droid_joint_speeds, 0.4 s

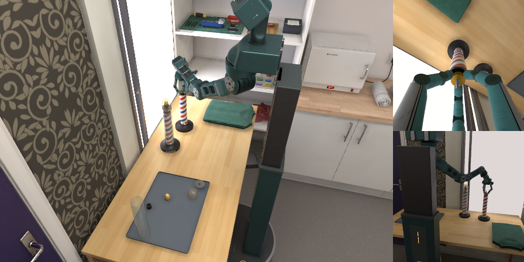R joints 41 50 60 -27 -80 -138, 499 -423 303, 1 0 -100, -9 100 0, 24, tips 0 -21 152, 18 10 152, -18 10 152. Torso joints 790. Base. Camera -56 1059 1271, 23 -73 -64, -96 -29 -1

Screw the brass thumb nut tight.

[-0.07, 0.53, -1.15, -0.45, -0.36, 1.54, 0.94, 0.000, 0.011, -0.005, -0.009, -0.005, -0.005, 0.008, -0.005, -0.004, 0.000, 0.000, 0.000, 0.000]
